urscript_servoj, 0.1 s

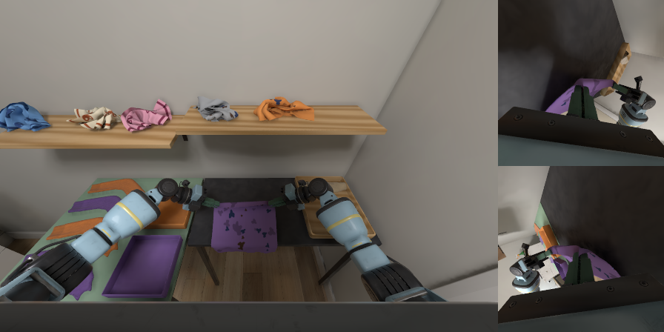R joints 40 14 -21 70 71 -74 20, 528 -98 86, 14 78 -61, -13 -60 -79, 2. L joints 50 33 -51 70 98 -57 18, 526 141 85, 14 -77 -62, 11 -62 78, 2. Torso joints 507. Base. Head 0 42. Camera 110 0 679, 74 0 -67, 0 -100 0
servoj([0.6923, 0.2516, -0.3720, 1.2212, 1.2399, -1.2862, 0.3475]) # right
rq_move(251) # right
servoj([0.8690, 0.5688, -0.8837, 1.2294, 1.7153, -0.9922, 0.3130]) # left
rq_move(250) # left
set_torso([0.507])
set_base([0.000, 0.000, 0.0000])
set_head([0.0009, 0.7329])

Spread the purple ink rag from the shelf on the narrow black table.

servoj([0.7335, 0.2346, -0.3736, 1.1499, 1.2423, -1.2828, 0.3177]) # right
rq_move(247) # right
servoj([0.8963, 0.5347, -0.8786, 1.1561, 1.7221, -1.0133, 0.2790]) # left
rq_move(247) # left
